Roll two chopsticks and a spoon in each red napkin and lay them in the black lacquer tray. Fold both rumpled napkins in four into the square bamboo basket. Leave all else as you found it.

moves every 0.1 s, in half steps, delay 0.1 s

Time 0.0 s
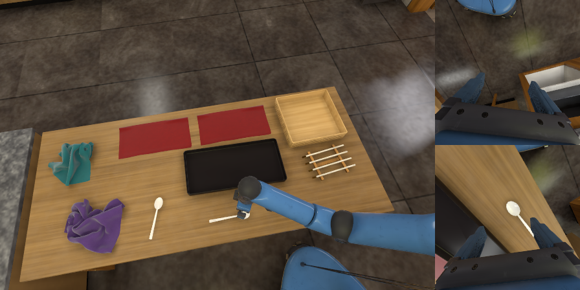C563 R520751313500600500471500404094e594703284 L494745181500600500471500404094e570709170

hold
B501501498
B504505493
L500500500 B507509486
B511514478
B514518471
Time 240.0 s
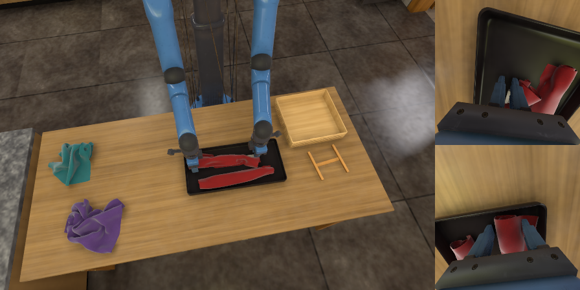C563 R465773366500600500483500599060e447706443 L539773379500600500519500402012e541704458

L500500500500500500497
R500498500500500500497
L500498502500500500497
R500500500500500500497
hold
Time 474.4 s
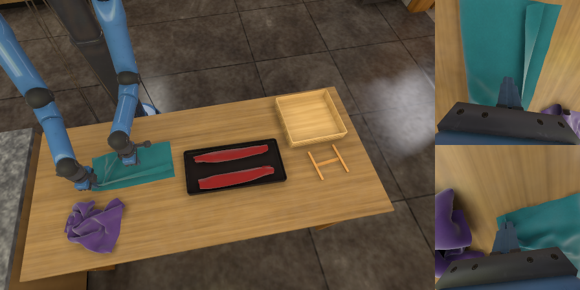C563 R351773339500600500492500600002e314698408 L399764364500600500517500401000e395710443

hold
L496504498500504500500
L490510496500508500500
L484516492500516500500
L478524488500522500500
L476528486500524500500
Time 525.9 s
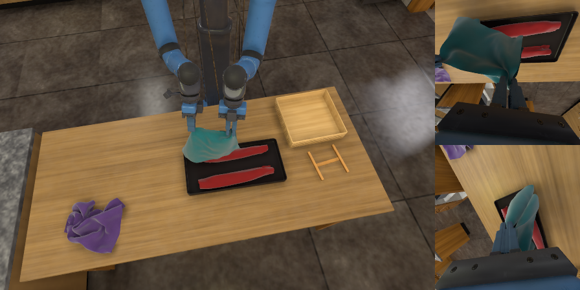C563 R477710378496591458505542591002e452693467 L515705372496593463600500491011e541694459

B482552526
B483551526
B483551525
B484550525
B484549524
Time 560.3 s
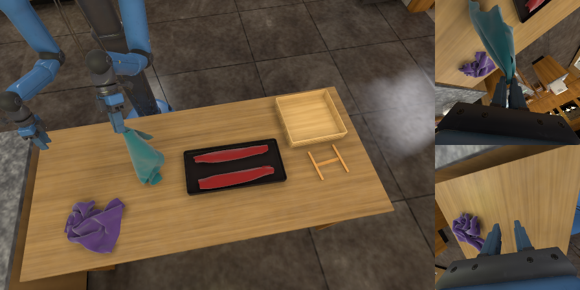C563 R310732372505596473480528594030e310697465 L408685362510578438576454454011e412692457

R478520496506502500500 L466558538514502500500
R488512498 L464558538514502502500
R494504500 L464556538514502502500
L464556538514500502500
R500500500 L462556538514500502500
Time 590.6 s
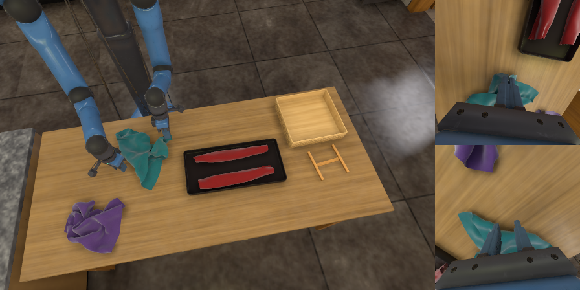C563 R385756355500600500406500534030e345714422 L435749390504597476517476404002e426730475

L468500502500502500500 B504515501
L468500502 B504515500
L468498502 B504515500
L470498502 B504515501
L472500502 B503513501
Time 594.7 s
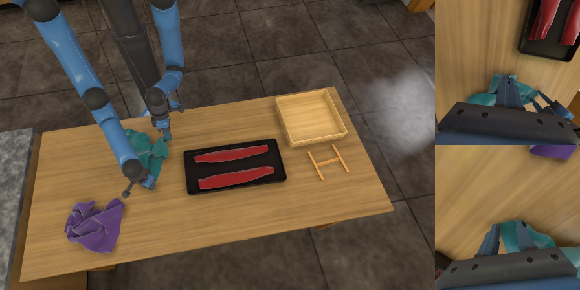C563 R412774339499600501407499536039e373696405 L436749390504597476516476404002e441730474

R492502504
hold
R498500502
hold
hold
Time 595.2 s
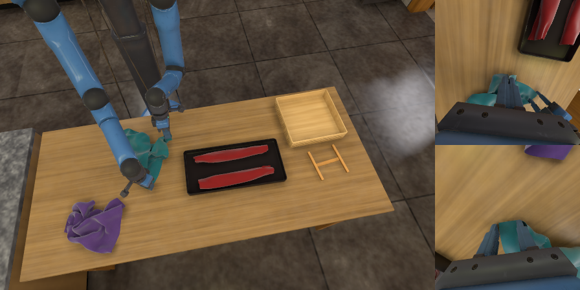C563 R411774340499600501407499536039e371699407 L436749390504597476516476404002e441730474

R500504500
R498506502
R498508502
R498508502
hold
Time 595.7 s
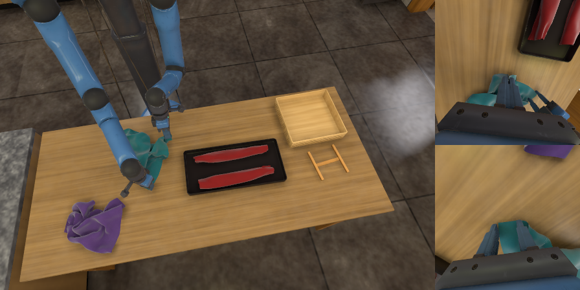C563 R411776340499600500407499536039e371699407 L436749390504597476516476404002e441730474

hold
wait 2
R500504502500500500497
hold
hold
R498504502500500502497
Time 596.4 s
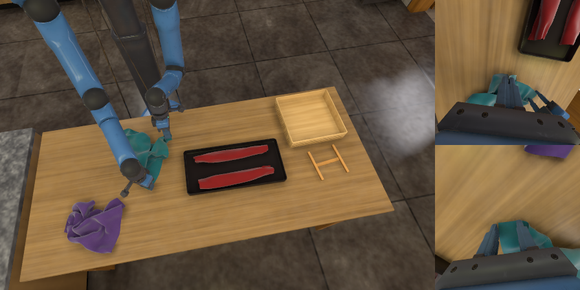C563 R411776340499600500407499536036e371699407 L436749390504597476516476404002e441730474

hold
R498504502502500500497
hold
R498504502500500500497
hold
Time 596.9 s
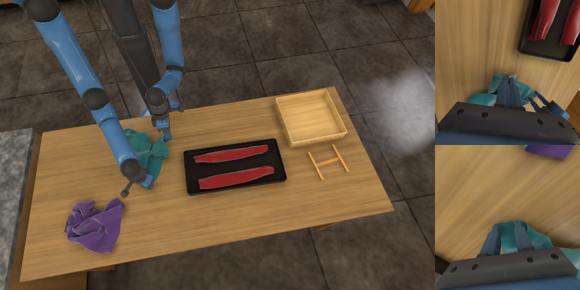C563 R411776340499600500407499536028e371699407 L436749390504597476516476404002e441730474

R498504502500500502497
hold
R500504502500500500497
hold
R498504502502500500497
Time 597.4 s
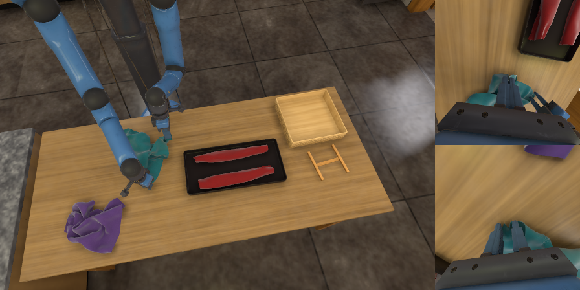C563 R411776340499600500407499536022e371699407 L436749390504597476516476404002e441730474

hold
R498504502500500502500
hold
hold
R498504502500500500497
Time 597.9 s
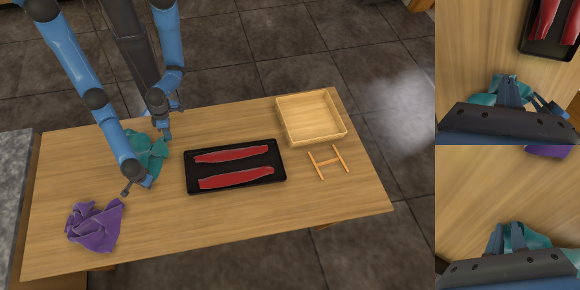C563 R411776340499600500407499536019e371699407 L436749390504597476516476404002e441730474

hold
R500504502502500500497
hold
R498504500500500500497
hold
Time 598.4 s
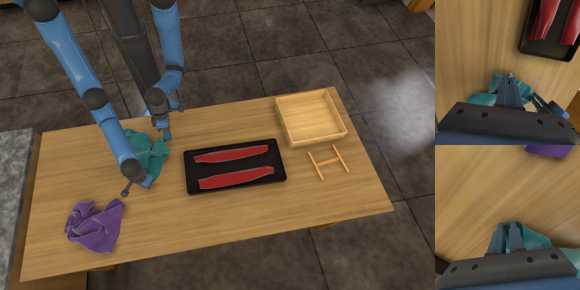C563 R411776340499600501407499536013e371699407 L436748390504597476516476404002e441730474

R498504502500500502497
hold
R500504502500500500497
hold
hold
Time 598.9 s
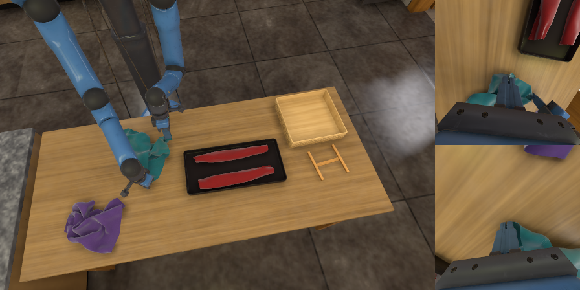C563 R411776340499600500407499536002e371699407 L436749390504597476516476404002e441730474

hold
R498494502500502500500 L500496496498500500500
R498480504498506498504 L502490494496500500500
R494458504492512498500 L504482488492500498500
R488442506488516496500 L504474484488500498500
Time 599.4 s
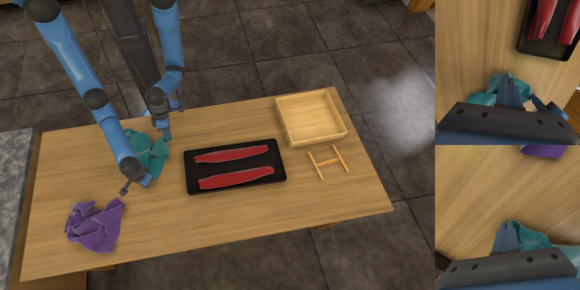C563 R410771340500600497408501540002e369704411 L436747389505596473516473405002e441730474

R478436508486520494500 L502470482486500498500
R468438510486524494500 L500470480484500498500
R462442508484524494500 L498470476486500496500
R458442506482524492500 L500468476486500496500
R456442506482526492500 L500468476486500498500
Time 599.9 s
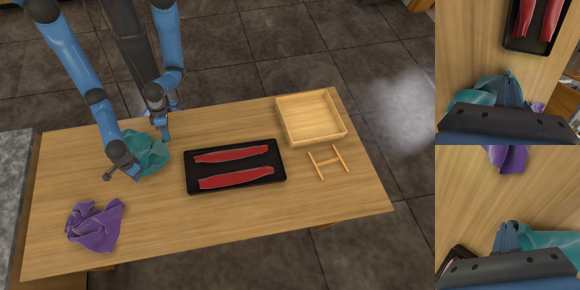C563 R401754343505598481419515557002e361715422 L436738383507592461515460410002e441729472

R458444508482526492500 L498468478486500498500
R458442506482526492500 L498466478486500498500
R456442504482524492500 L500466476486500498500
R454442502484522490500 L500462474486500498500
R452442498484522488500 L498460474486500498500
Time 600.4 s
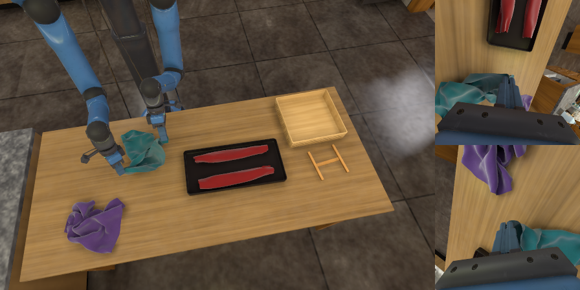C563 R391740344507594465434530569002e355720428 L436730377509586450515449415002e440729469

R450440493482520486500 L498458472486500498500
R450440493482520486500 L498456472486500498500
R452440496482520488500 L498454472486500498500
R452440494482520488500 L500456472488500498500
R452440494482518486500 L500456472488500498500
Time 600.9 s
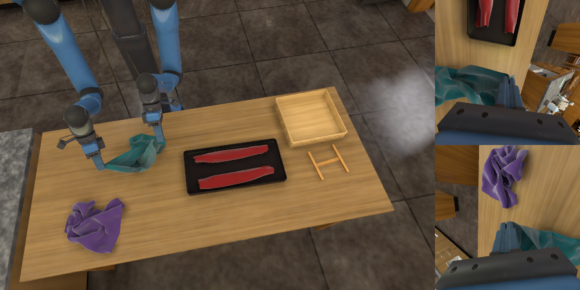C563 R376722342510584447456552573002e349723432 L436717369510578439513438423002e439727461

R452440494482518486500 L500454472486500498500
R452438492484518486500 L498450470484500498500
R452436490482516486500 L498446466486500498500
R454436490482512486500 L498444464486500498500
R456436490482512486500 L500444464486498498500
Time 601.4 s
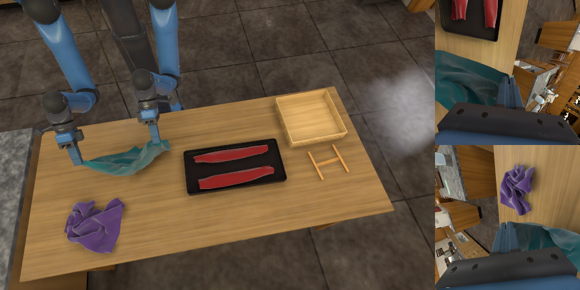C563 R363705340512573433475568569002e344723430 L436703360512570429512428431002e437724451

R458438488482512484500 L498444466486500496500
R460442490484512486500 L498448468486500498500
R468456494488508490500 L500462476490500498500
R480472496492506494500 L500474486494500498500
R492488498 L500486494496500500500
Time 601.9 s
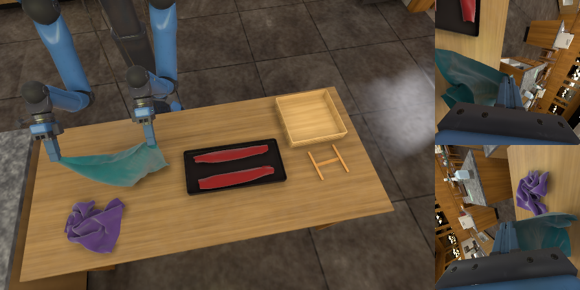C563 R354692338514563423488578562002e341721427 L436692352514562423511422438002e436721444

hold
hold
hold
hold
R500498500
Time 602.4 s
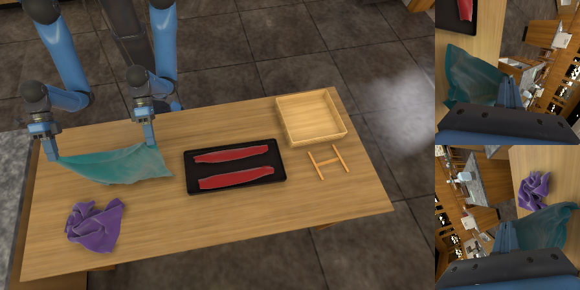C563 R353691337513562423489578561002e341721427 L436691352514561422511421439002e435720443

R500488500e498490502 L500490500e500490500
R500474502e498474502 L500474500e500474500
R500458502e498462500 L500458502e500460498
R500450502e500456494 L500448502e498454494
R500448502e500454492 L500448502e498454492
